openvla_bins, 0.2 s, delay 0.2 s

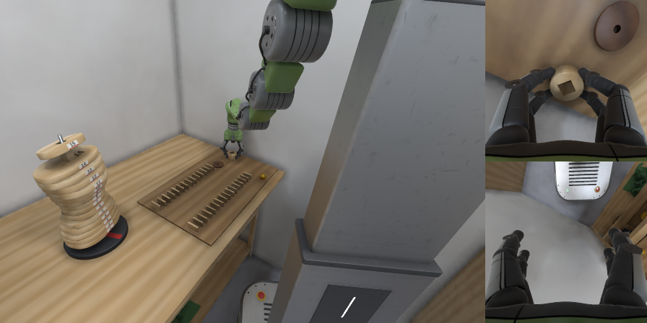R 421 29 841, -8 84 53, -100 -10 0, 126, tips 18 -74 147, 18 74 147, -18 74 147, -18 -74 147. L -56 -38 1193, -8 85 53, -100 -7 -3, 33, tips 19 25 146, 18 -24 146, -18 -24 146, -18 26 146. Base. Camera 637, 8 -84 -53

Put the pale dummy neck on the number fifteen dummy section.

128 128 128 128 128 128 255 128 128 128 128 128 128 128 128 128 128 128 128 128 118 120 128 128 128 37 128 127 128 128 129 127 128 130 127 128 127 128 128 128 128
